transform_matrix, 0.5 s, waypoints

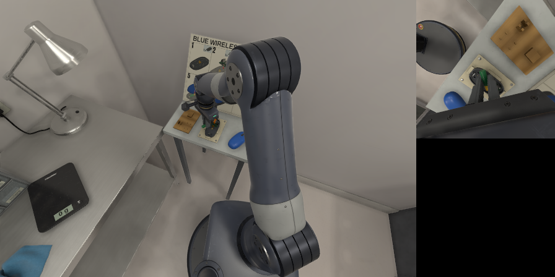R 484 260 911, 0 -1 -100, 70 71 0, 12. Base. Camera 10 167 1533, 53 10 -84, 18 -98 0
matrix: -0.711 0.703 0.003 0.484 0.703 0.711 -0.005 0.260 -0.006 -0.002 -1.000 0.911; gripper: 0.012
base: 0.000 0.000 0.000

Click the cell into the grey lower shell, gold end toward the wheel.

matrix: -0.980 0.200 0.002 0.482 0.200 0.980 -0.004 0.240 -0.003 -0.004 -1.000 0.897; gripper: 0.000
